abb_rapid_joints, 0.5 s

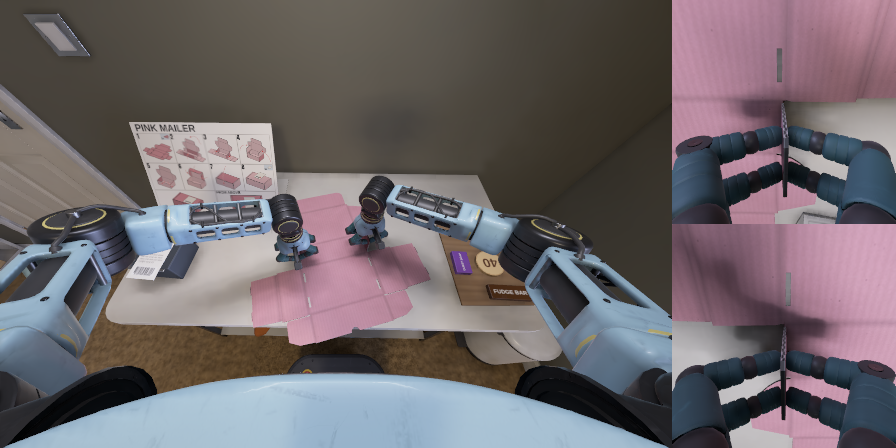R joints 60 27 -83 84 61 -78 -46, 491 -91 28, 7 2 -100, -26 97 0, 0, tips 19 -8 107, 19 8 107, -19 8 107, -19 -7 107. L joints 68 35 -98 100 64 -73 -4, 436 114 28, 7 2 -100, -26 97 0, 0, tips 19 7 108, 19 -7 108, -19 -7 108, -19 7 108. Torso joints 697. Base. Head 0 55. Camera 126 0 636, 57 0 -82, 0 -100 0
T_ROB_R: MoveAbsJ [60.0,26.8,-82.8,84.4,61.1,-78.0,-46.4], vmax, fine, tool0;
T_ROB_R: g_MoveTo 0.0;
T_ROB_R: Set_thumb [18.6,-7.8,107.2];
T_ROB_R: Set_index [18.6,7.7,106.7];
T_ROB_R: Set_middle [-18.6,7.7,106.6];
T_ROB_R: Set_ring [-18.6,-7.5,107.1];
T_ROB_L: MoveAbsJ [68.3,35.4,-97.7,100.5,63.6,-73.5,-4.3], vmax, fine, tool0;
T_ROB_L: g_MoveTo 0.0;
T_ROB_L: Set_thumb [18.6,7.3,108.2];
T_ROB_L: Set_index [18.6,-7.1,108.1];
T_ROB_L: Set_middle [-18.6,-7.2,107.9];
T_ROB_L: Set_ring [-18.6,7.3,108.3];
Set_torso [697.2];
Set_base [0.0,0.0,0.0];
Set_head [0.0,55.1];

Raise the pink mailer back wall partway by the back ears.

T_ROB_R: MoveAbsJ [58.2,28.4,-82.3,89.1,58.9,-79.6,-34.7], vmax, fine, tool0;
T_ROB_R: g_MoveTo 0.2;
T_ROB_R: Set_thumb [18.6,-6.3,106.5];
T_ROB_R: Set_index [18.6,5.1,105.2];
T_ROB_R: Set_middle [-18.6,5.5,105.6];
T_ROB_R: Set_ring [-18.6,-3.8,105.0];
T_ROB_L: MoveAbsJ [69.2,35.6,-97.8,97.7,65.6,-71.8,-16.3], vmax, fine, tool0;
T_ROB_L: Set_thumb [18.6,3.6,105.6];
T_ROB_L: Set_index [18.6,-2.3,104.6];
T_ROB_L: Set_middle [-18.6,-1.9,103.7];
T_ROB_L: Set_ring [-18.6,2.2,103.9];
Set_base [-0.1,0.1,0.0];
Set_head [-0.2,55.0];
